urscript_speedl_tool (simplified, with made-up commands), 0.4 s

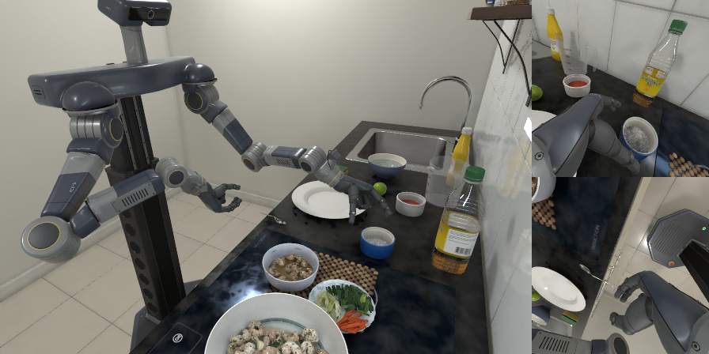R -109 474 843, 72 13 68, -7 99 -11, 26, tips 15 26 124, 23 68 125, 6 68 125, -10 40 66, -22 39 59. L 284 501 739, 19 66 -72, -97 0 -26, 96, tips 15 12 123, 24 -106 124, 6 -107 126, -10 -40 66, -21 -39 60. Camera 1489, -1 44 90, 100 3 0

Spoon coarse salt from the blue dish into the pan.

right: speedl(in_tool([0.018, 0.028, -0.027, -0.16, 0.05, -0.18]), a=5)
right: rq_move(185)
right: set_thumb([0.000, 0.000, 0.000])
right: set_index([0.000, 0.000, 0.000])
right: set_middle([0.000, 0.000, 0.000])
right: set_ring([0.000, 0.000, 0.000])
right: set_little([0.000, 0.000, 0.000])
left: speedl(in_tool([0.000, 0.000, 0.000, 0.00, 0.00, 0.00]), a=5)
left: rq_move(0)
left: set_thumb([0.000, 0.000, 0.000])
left: set_index([0.000, 0.000, 0.000])
left: set_middle([0.000, 0.000, 0.000])
left: set_ring([0.000, 0.000, 0.000])
left: set_little([0.000, 0.000, 0.000])
